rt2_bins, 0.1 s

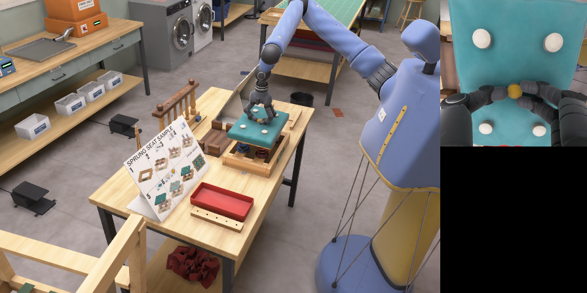R 642 -282 1055, 0 0 -100, -86 51 0, 16, tips 0 -21 159, 15 20 160, -15 15 160. Base. Camera 960 1204 1992, -7 -81 -58, -100 8 0

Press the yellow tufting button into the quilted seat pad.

0 128 128 128 128 128 128 219 128 127 128 128 129 128 128 129 128 128 128 128
